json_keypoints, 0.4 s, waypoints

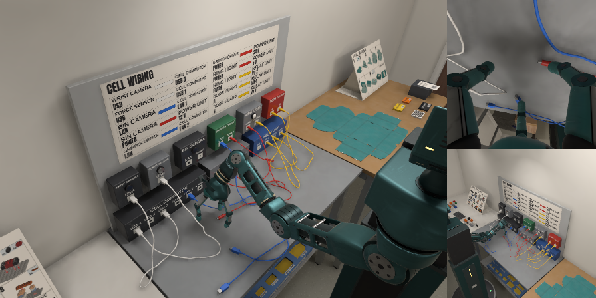R 115 -549 62, 21 12 -97, -85 52 -12, 104, tips 0 -61 152, 52 30 153, -52 30 153. Base. Camera 645 23 976, -56 -56 -61, -71 70 1
{"arm": {"points": [89.5, -563.2, 178.7, 167.1, -580.9, 69.4, 62.0, -516.2, 55.0], "thumb": [0.0, -61.1, 152.5], "index": [52.1, 30.1, 152.8], "middle": [-52.0, 30.0, 152.9]}, "base": [0.0, 0.0, 0.000]}

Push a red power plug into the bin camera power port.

{"arm": {"points": [90.9, -564.4, 161.5, 168.5, -583.4, 52.5, 63.7, -518.0, 37.6], "thumb": [0.0, -60.7, 152.0], "index": [52.3, 30.5, 152.8], "middle": [-52.2, 30.5, 152.9]}}
